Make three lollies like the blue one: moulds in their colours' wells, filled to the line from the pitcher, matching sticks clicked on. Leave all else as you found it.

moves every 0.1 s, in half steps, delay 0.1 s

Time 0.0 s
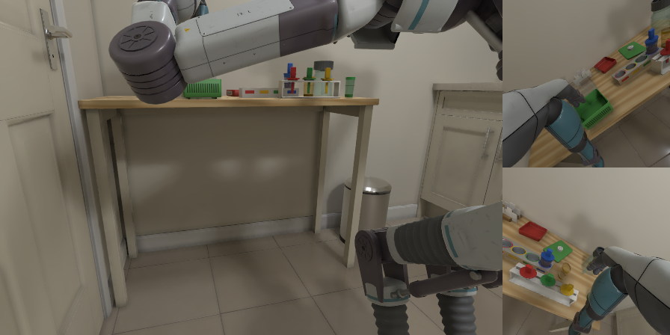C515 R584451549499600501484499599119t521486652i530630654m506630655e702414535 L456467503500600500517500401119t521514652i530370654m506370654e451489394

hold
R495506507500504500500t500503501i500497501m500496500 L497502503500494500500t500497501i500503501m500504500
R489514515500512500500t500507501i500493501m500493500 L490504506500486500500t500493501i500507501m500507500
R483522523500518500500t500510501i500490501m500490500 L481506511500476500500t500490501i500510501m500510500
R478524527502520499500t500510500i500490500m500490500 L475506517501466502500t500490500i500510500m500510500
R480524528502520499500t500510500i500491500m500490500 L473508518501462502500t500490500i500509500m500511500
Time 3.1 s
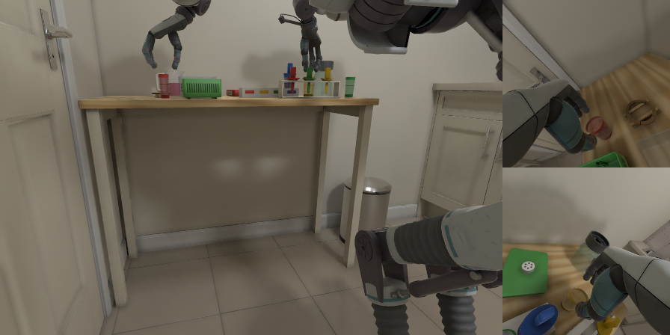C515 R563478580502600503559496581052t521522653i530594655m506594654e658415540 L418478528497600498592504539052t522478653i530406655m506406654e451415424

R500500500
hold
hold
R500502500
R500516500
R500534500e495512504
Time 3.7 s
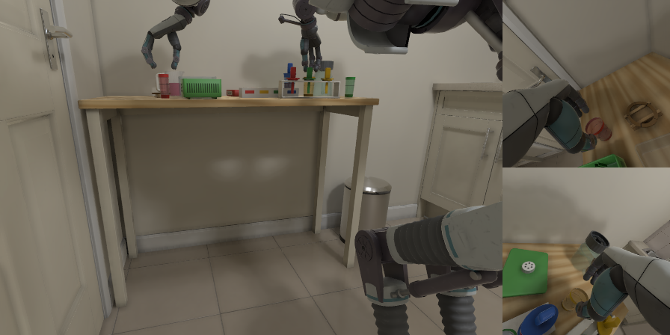C515 R563478580502600503559496581052t521522653i530594655m506594654e658415540 L418478528497600498592504540052t522478653i530406655m506406654e451414425

R500554500e495522507 L500500500
R498558501t500502500i500498500m500499500e497528508
R500554500t500505500i500494500m500495500e494528508
R500538500t500508500i500491500m500492500 Le497508500
R500518500t500510500i500490500m500490500
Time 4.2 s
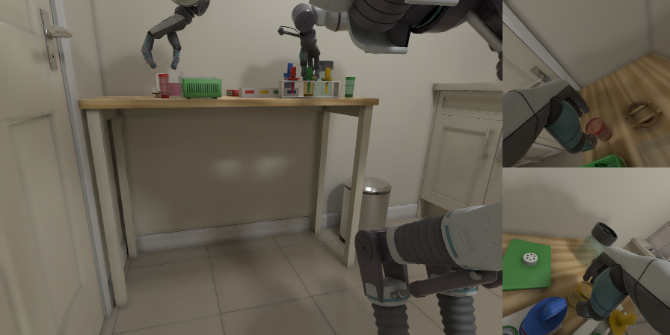C515 R563490580503600503559496581048t521524653i530592655m506593654e657420542 L418478528497600498592504540052t522478653i530406655m506406654e451414425

R500506500t500510500i500494500m500489500
Rt500508500i500494500m500495500
Rt500499500i500498500m499500500
R500496500t500503499i500495499m500499499
R500472500t501510498i500493498m500497499
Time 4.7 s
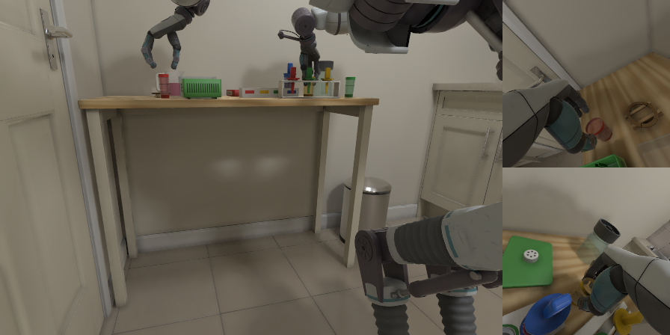C515 R563493580502600503559496581030t521532654i530583655m506582655e657422542 L418478528497600498592504540052t522478653i530406655m506406654e451415425

R497442500t501514496i500491497m501496498
R487412498500494500500t501509497i500494498m500498499e500450484
R475398493500488500500t501508498
R463392487500480500500
R453396485500476500500e483448478
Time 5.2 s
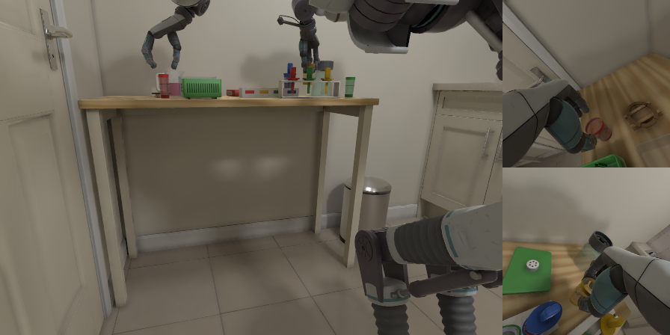C515 R560477580502600503555496583028t521533653i530581654m506582654e657413540 L418478528497600498592504540052t522478653i530406655m506406654e451415425

R450396485500474500500e479448476
R450396485500472500500e479452476
R447398485500470500500t501509498e479456476
R442404485501470502500e475462477
R432420480501466502500t501510498e469472479
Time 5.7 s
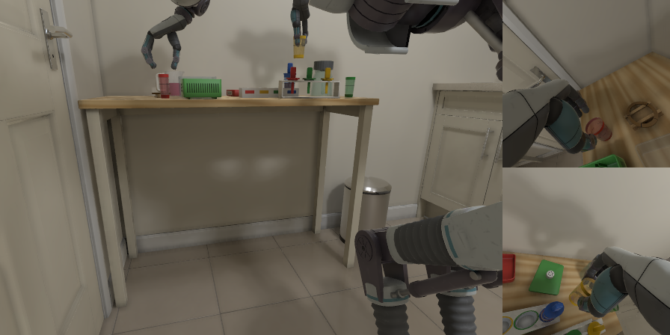C515 R548450576502600503534496594028t521533653i530581654m506582654e651401534 L418478528497600498592504540052t522478653i530406655m506406654e451415425

R425446478500462500500t501511497i500493498m500497499e466486485
R419488477500460500500t501513497i500492498e465504493
R417528477500462503500e466522503
R424568479500466503500e469542513
R430588481500470503500e471546515
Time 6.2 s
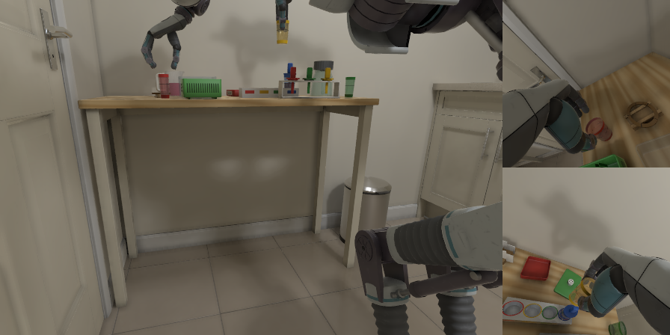C515 R528440571501600504502496600028t521534653i530581654m505582654e642399531 L418478528497600498592504540052t522478653i530406655m506406654e451415425

R437600483500472503500
R440600480500474503500
R453606485501478502500
R467608489500484500500e484584524
R482592494e490578522
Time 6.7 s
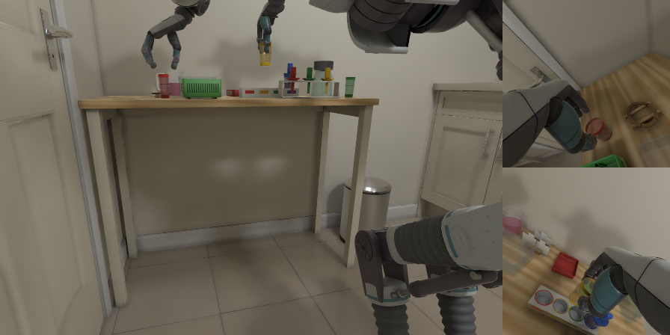C515 R512464566500600504477496597027t521534653i530581654m505582654e634412535 L418478528497600498592504540052t522478653i530406655m506406654e451415425

R493568498e499550514
R500534500e504524507
R503512497e503508503
hold
hold
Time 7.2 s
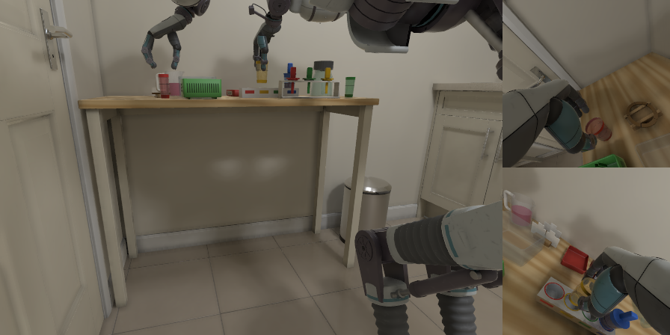C515 R510478566500600504474496597027t521534653i530581654m505582654e633424538 L418478528497600498592504540052t522478653i530406655m506406654e451415425

R498502501
hold
R500500500
hold
R500502500
R500516500
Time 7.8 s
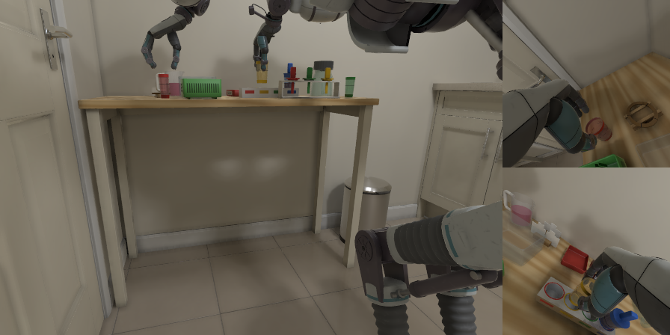C515 R510478566500600504474496597027t521534653i530581654m505582654e633424538 L418478528497600498592504540052t522478653i530406655m506406654e451415425

R500532500
R500544500t502512498i499491498m501496499
R502544499501500502500e502536509
R502540499e502552511
R503534500
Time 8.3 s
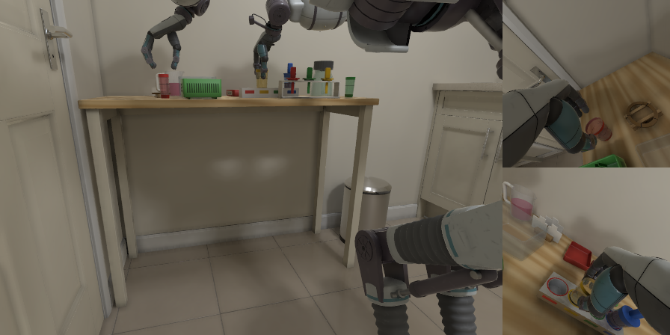C515 R510487566499600505474495597028t522534653i530581655m506581654e633429539 L418478528497600498592504540052t522478653i530406655m506406654e451415425

R500524500
R498504501
hold
hold
Rt501509497i500494498m500498499 L495514504500494500500
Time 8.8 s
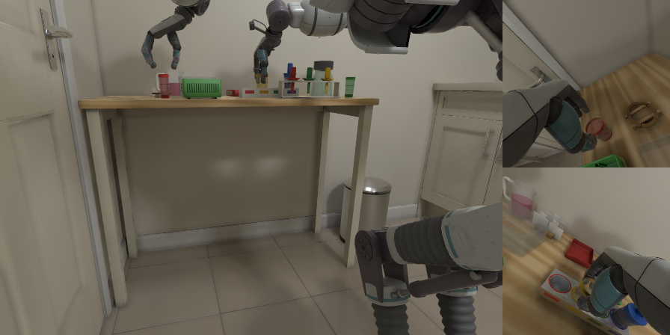C515 R510491566499600505474495597028t522534653i530581655m506581654e633435540 L418478528497600498592504540052t522478653i530406655m506406654e451415425

R500498500t500503500i500498500m500499500 L489530509500490500500
R500496500t500499500i500501500m500501500 L491548508500492500500
R500488500 L494556505t500498500i500502500m500502500
R500468500i500501500m500501500 L499552498500498500500t500495500i500506500m500505500
R500442500t500499500i500501500m500501500 L500536500t500492500i500509500m500508500
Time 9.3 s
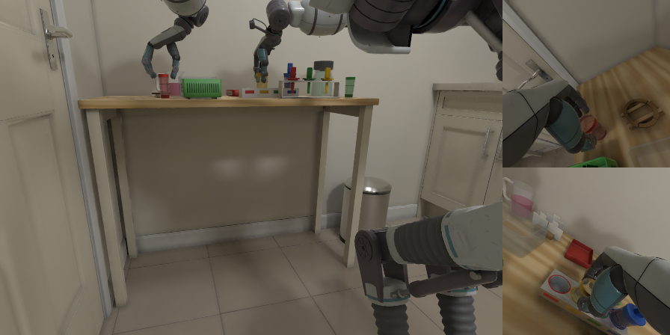C515 R510489566499600505474495597031t522532653i530583655m506583654e633434540 L416488529497600498590504544050t522477653i530407655m506407654e451416429

R504416502t500497500i500503500m500503500e503456492 L502518499t500490500i500510500m500510500e498504501
R513404502500496500500t500493500i500507500m500507500e512446492 Lt500490500i500506500m500510500
R538414507500484500500t500491500i500509500m500510500 Lt500496500i500506500m500505500
R564438510499472498500i500507500 Lt500501500i500502500m499500500
R584462517500466500500i500504500 L501500502t500496499i500504499m500501499
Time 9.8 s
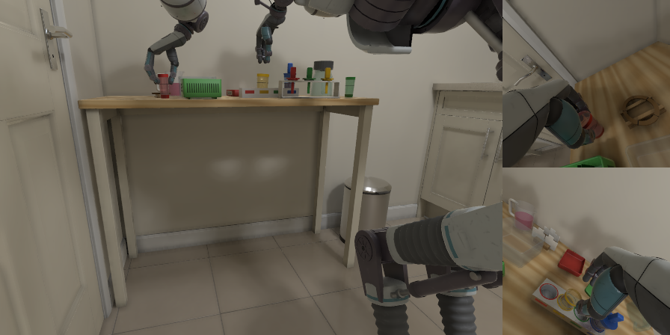C515 R515469566499600505468495594047t522524653i530592655m506592654e637425539 L416492529497600498589503545030t522468654i530418655m506418655e451418429

R588478516498462501500e617508523 Lt501489497i500507498m500502499
R588488516497462500500e621512517 Lt501485496i500508497m501504498
R587486515497462500500 Lt501487497
R587490515497462500500 Lt501487497i500510498m500505499
R588492516497462500500
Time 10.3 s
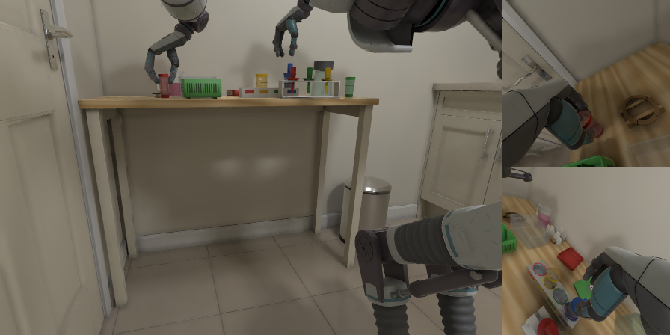C515 R537463570498600505438495579052t522522653i530594655m506594654e666426544 L417492529497600498589504545028t522466653i530418654m506418654e451417429

R588496516497462500500e602532499
R588496516497462500500e598530494
R587500515497462500500e593532491
R587504515497460500500e586538489
R585506516497460500500e580534486
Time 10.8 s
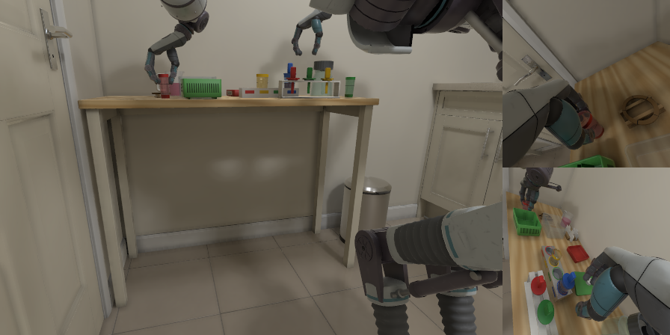C515 R560462573496600503416495554052t522522653i530594655m506594654e692434543 L417492529497600498589504545027t522466653i530419655m506419654e451418429

R587510518497462500500
R587512518497462500500
R585516516497462500500
R585520516499462498500
R587522515499462498500e552534481
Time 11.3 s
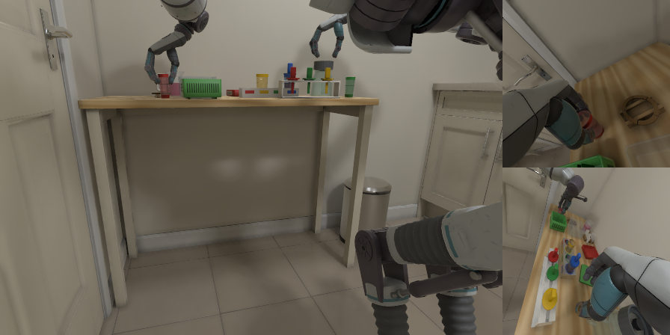C515 R582464577496600502403495522052t522522653i530594655m506594654e710444539 L417492529497600498589504545027t522466653i530419655m506419654e451418429

R587522515497462500500e544530483
R587522515497462500500e541530483
R584530514499462498500e532534485
R578538517499466498500e528532486
R555546511499476498500e516532491
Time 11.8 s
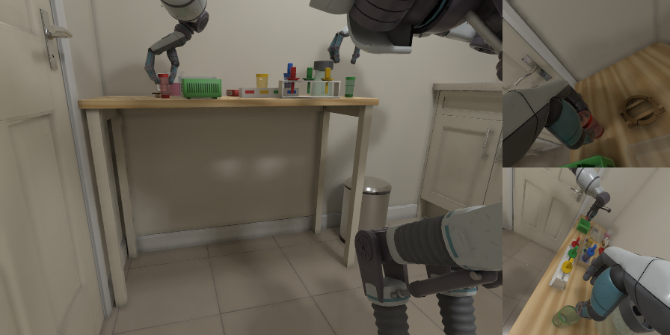C515 R604470580495600501401495488052t522522653i530594655m506594654e722453534 L417492529497600498589504545027t522466653i530419655m506419654e451418429

R529550506497486497500e510526494
R508532501
hold
hold
hold
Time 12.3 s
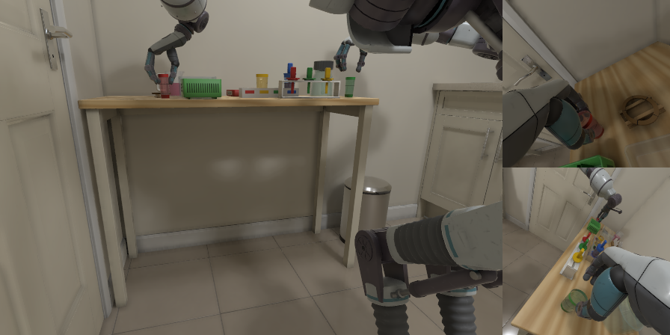C515 R609478581496600499402496480052t522522653i530594655m506594654e725458533 L416492529497600498589504545027t522466653i530419655m506419654e451418429

hold
L501472502
L504442502500504500500
L517414507500512500500
L529406512500520500500
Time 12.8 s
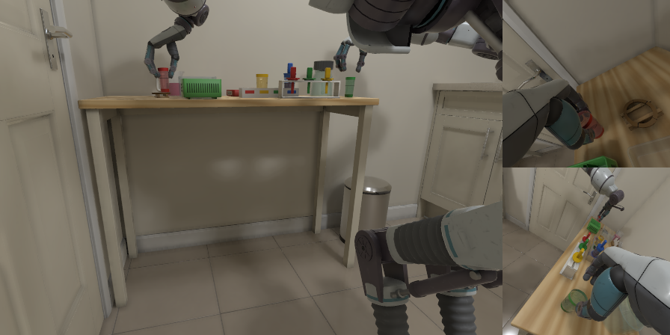C515 R609478581496600499402496480052t522522653i530594655m506594654e725458533 L417484529497600498590504543027t522466653i530419655m506419654e451416428

L544412520500528500500
L555430524500534500500
L560452527500538500500
L560464527500540500500
L560474527500540500500
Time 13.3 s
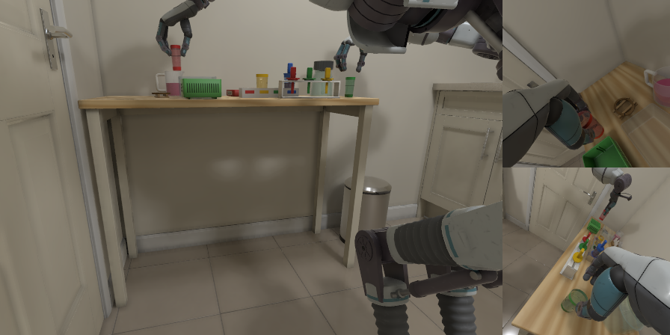C515 R609478581496600499402496480052t522522653i530594655m506594654e725458533 L430466535496600499599504516027t522466653i530419655m506419654e453410424

L559478525500538500500
L559484525502538499500
L559488525500540497500
L559492525500540497500
L559496525502538499500
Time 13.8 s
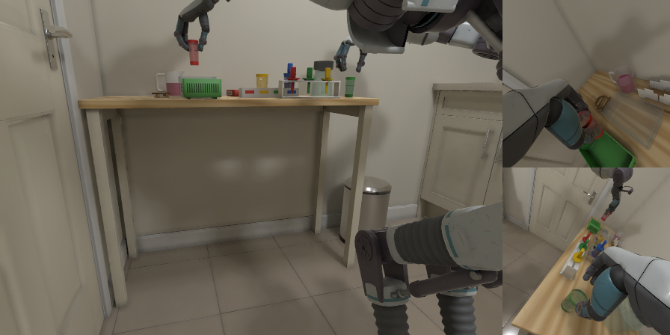C515 R609478581496600499402496480052t522522653i530594655m506594654e725458533 L446461541496600500598504481027t522466653i530419655m506419654e453409422

L559498525502538499500
L562500526502540499500
L559500525502540499500
L559500525502538499500
L559500525500538497500
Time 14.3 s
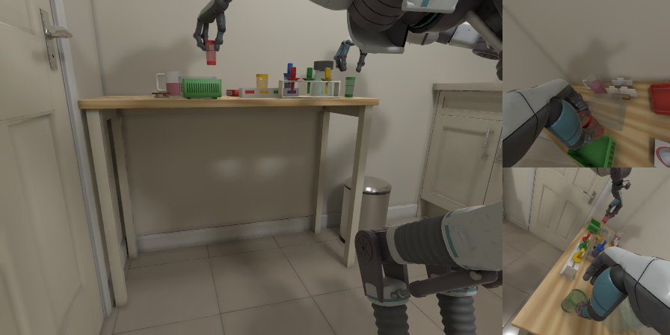C515 R609478581496600499402496480052t522522653i530594655m506594654e725458533 L461461548496600502585505448027t522466653i530419655m506419654e453409421

L559500525500540497500
L559502525500540497500e497510505
L559504525502538499500
L559506525502538499500
L559510525502540499500
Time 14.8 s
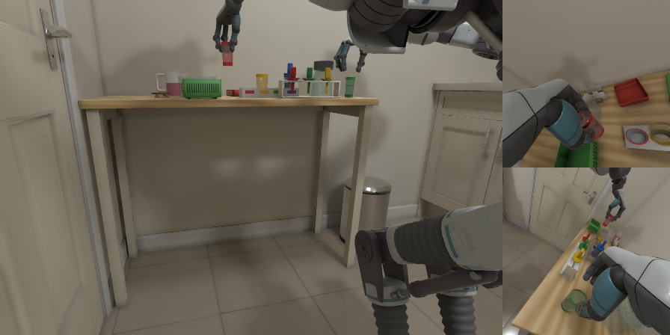C515 R609478581496600499402496480052t522522653i530594655m506594654e725458533 L477461554496600502563504422027t522466653i530419655m506419654e453409423

L559516525500540497500
L559524525500538497500
L559542525500536497500t502487497i499510497
L552556524502534499500
L534564515502524499500
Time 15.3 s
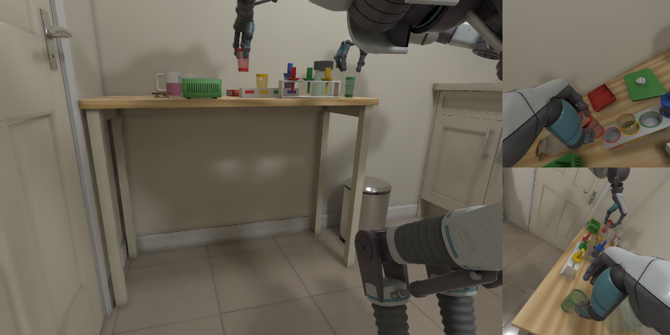C515 R609478581496600499402496480052t522522653i530594655m506594654e725458533 L493468561498600503533503406027t522467653i530419655m506419654e454409428

L514556507
L503534500500502497500
hold
hold
L500500500
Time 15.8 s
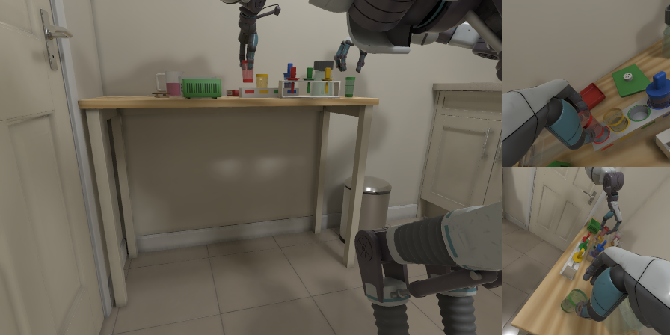C515 R609478581496600499402496480052t522522653i530594655m506594654e725458533 L496477562499600503525503403027t522467653i530419655m506419654e453411430

hold
hold
L500518500500502500500
L500534500
L500546500500502500500e494520505
L498548501
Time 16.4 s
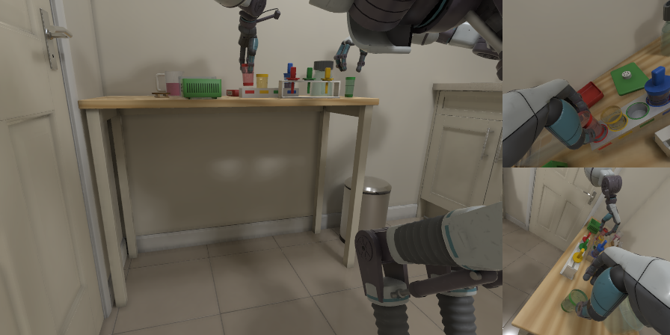C515 R609478581496600499402496480052t522522653i530594655m506594654e725458533 L496481562499600503524503403027t522467653i530419655m506419654e453412431

L500546500500502500500
L500534500
L500520500
L500506500501500502500
hold
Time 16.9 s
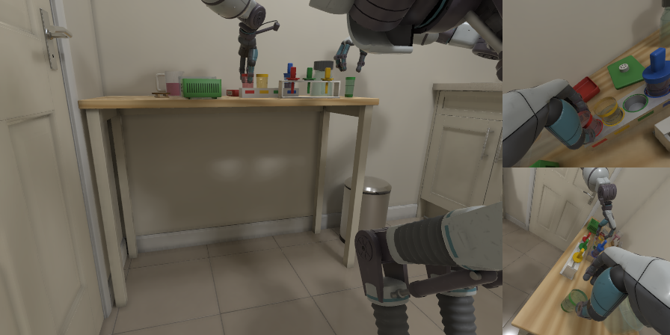C515 R609478581496600499402496480052t522522653i530594655m506594654e725458533 L496490562498600503523503403027t522467653i530419655m506419654e452416432

hold
R500518500 Lt500490498i500507498m500503499
R501538502 L500498500t500497499i500502499m500501499
R501558502 L501496502t500501500i500499500m500499500
R501562502t500503500i500498500m500499500e509526492 L501488502
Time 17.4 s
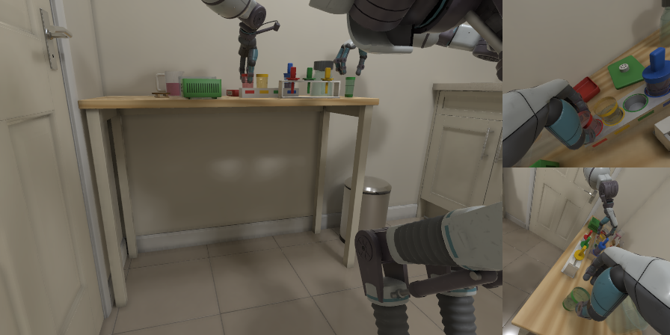C515 R610483581496600499402496480052t522522653i530594655m506594654e725460532 L496490562498600504523504403029t522468653i530418655m505419654e452416432

R503556500500498500500t500507500i500494500m500495500e508520493 L500466500
R503540500t500510500i500491500m500492500 L497440500t501500500m500499500
R503520500t500511500i500490500m500490500 L487416503500500497500t500502500i500497500m500497500
Rt500509500i500494500m500490500 L471406509503498492500t500506500i500492500m500493500
R500500500t500503500i500494500m500495500 L438424520510494481500t499510500i500489500m500490500e488524471
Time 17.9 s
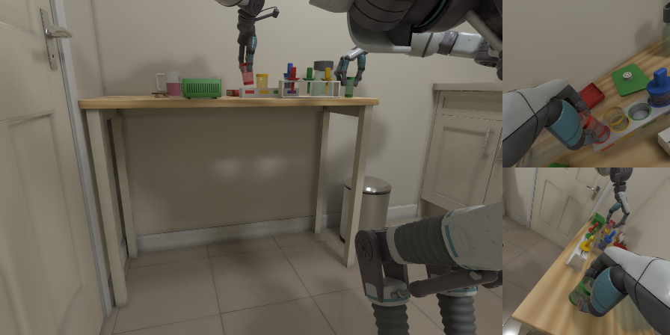C515 R610493581496600499402496479031t522533653i530584655m506584654e726465531 L494476563499600504523504403034t523470653i530415655m505416654e453413430

Rt500500499i500497499m500501500 L406454526513492473500t499511500i500490500m500489500
R497502500500500500500t500506498i500495498m500500499 L384482531515490466500t499510500i500491500m500489500
Rt501512497i500493498m500498499 L381488534518490466500t500510500i500491500m500490500
R501500502t501511498 L383492533518488466500t500511500i500490500m500490500
Rt501508499i499494499 L386494533519488467500t500511500i500489500m500490500
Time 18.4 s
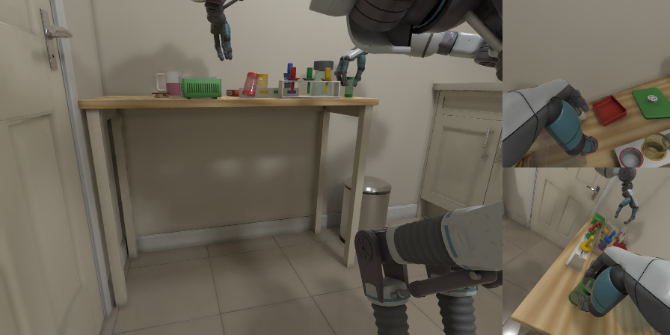C515 R610493581496600499402496479028t521534653i530582655m506582654e726465531 L470466571525595517532508406067t521486653i530399655m505399654e449422423

Rt501509498i499493498 L386498533521488466500t500511500i500489500m500489500
L384506531522490468500t500510500i500490500m500490500
L384508531521490469500t500506500
L384512531521488469500
L390512532521488469500
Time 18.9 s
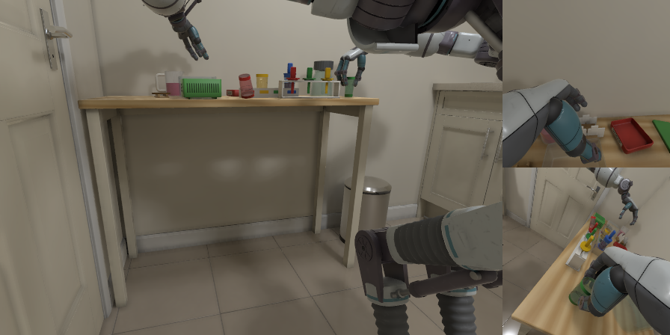C515 R610493581496600499402496479028t521534653i530582654m506582654e726465531 L442466581549580535543512411096t521501653i530384655m505384655e447431425

L391516531522488470500
L393516532522488470500
L396518532522488470500
Re500498500 L413514528519490476500e508550562
L437512522514494483500e512548553
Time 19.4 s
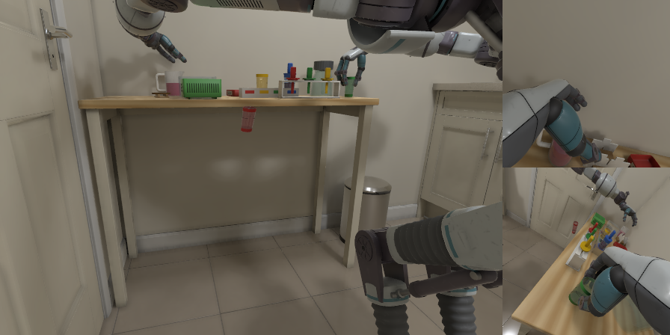C515 R610493581496600499402496479028t521534653i530582654m506582654e726465531 L415468590564556552555515418097t521501653i530384655m505384655e448440438

L468506512509496489500e505532533
L490502504503498495500e504512507
hold
hold
hold
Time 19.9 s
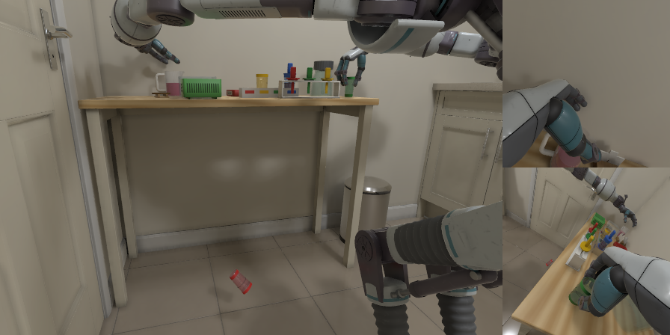C515 R610493581496600499402496479028t521534653i530582654m506582654e726465531 L409469592566549556557515419097t521501653i530384655m505384655e449447445

hold
L501500502
hold
hold
hold
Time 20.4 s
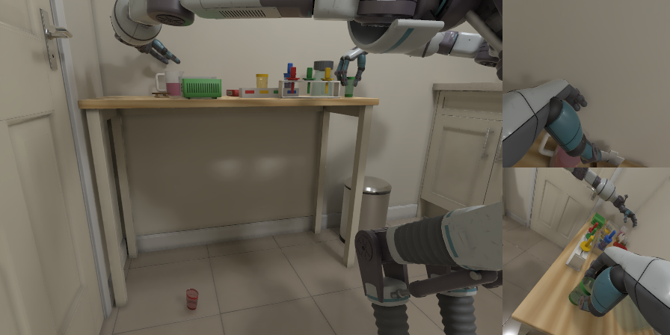C515 R610493581496600499402496479028t521534653i530582654m506582654e726465531 L409469592566549556557515419097t521501653i530384655m505384655e449447445

hold
hold
hold
hold
hold
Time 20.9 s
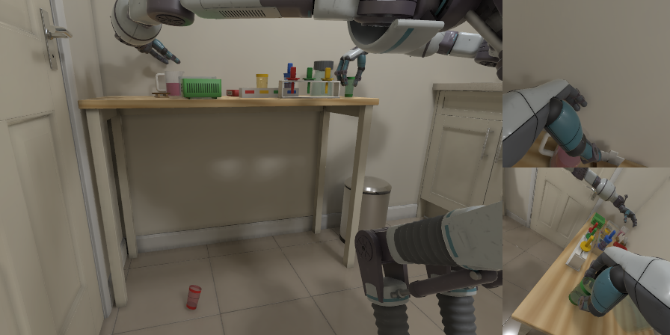C515 R610493581496600499402496479028t521534653i530582654m506582654e726465531 L409469592566549556557515419097t521501653i530384655m505384655e449447445

hold
hold
R500472500
R500442500
R500410500m500497499
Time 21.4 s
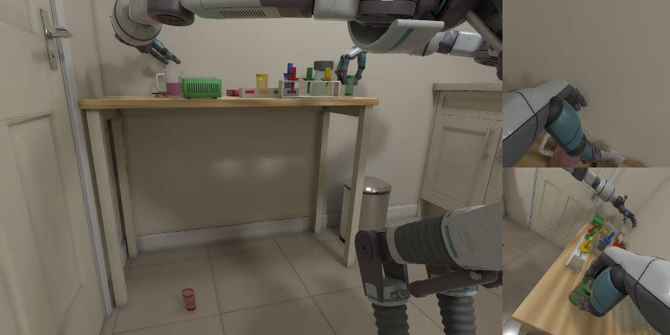C515 R610490581496600499402496479028t521534653i530582654m506582654e726464531 L409469592566549556557515419097t521501653i530384655m505384655e449447445

R499396498e489448509
R499388498e485442510
R497386500e482442510
R486390499500506500500e474444512
R472394498500514500500e472442511
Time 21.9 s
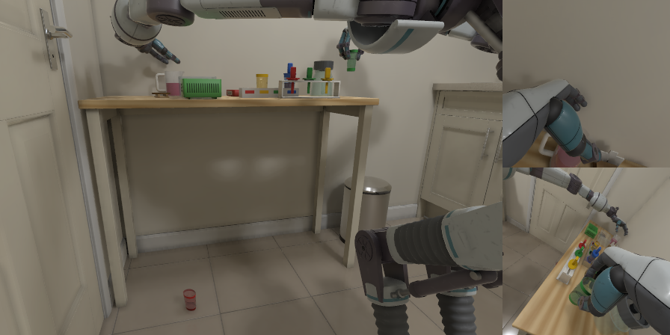C515 R610463581496600499402496479028t521534653i530582654m506582654e723452534 L409469592566549556557515419097t521501653i530384655m505384655e449447445

R451410492500526500500e469444511
R436432490500534500500e468446509
R426456488500538500500t502511498
R426474488500538500500t502512497i500492498m500497499
R426494488500538500500t502513497i500491498m500496499
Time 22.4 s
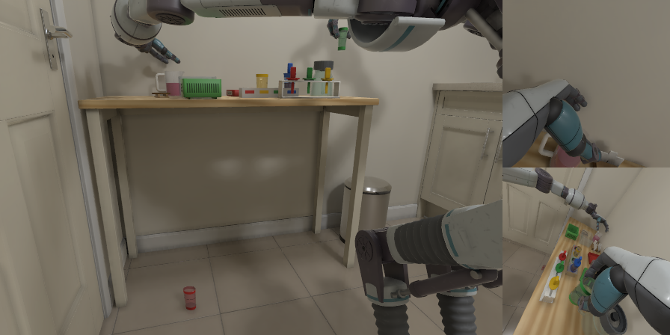C515 R595444579496600500400496506028t522534653i530582654m506582654e715438536 L409469592566549556557515419097t521501653i530384655m505384655e449446445

R424498489503540500500e468466506 Le498500501
R424500489503540500500e466464506
R426500488501540502500t501513497e458462507
R424500486501538502500e457462505
R424502489503538500500e447460506
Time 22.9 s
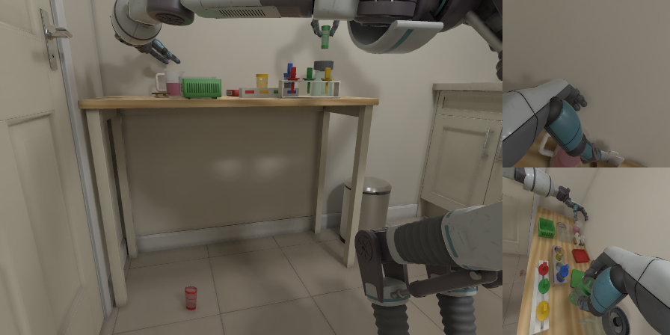C515 R576443577497600500408497540027t522534653i530582655m506581654e705429539 L409469592566549556557515419097t521501653i530384655m505384655e449446445

R424504489503538500500e441462506
R424504489501540502500e435458504
R426502488501540502500
R426500488503540500500
R423502487503538500500
